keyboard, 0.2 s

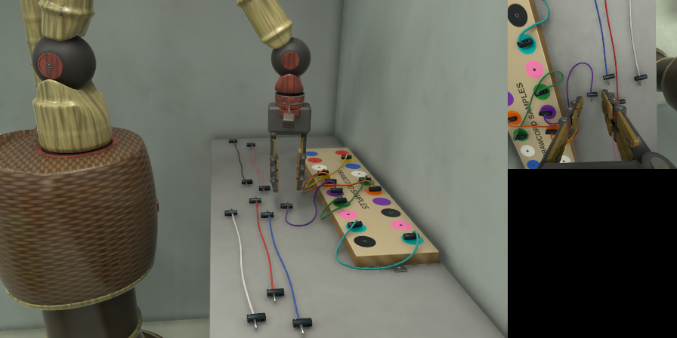R 76 401 919, 0 100 0, -100 0 5, 40. Base. Camera 475, 0 37 93, 100 0 0

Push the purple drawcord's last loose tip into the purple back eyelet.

> d1 f22 s4 i5 q1
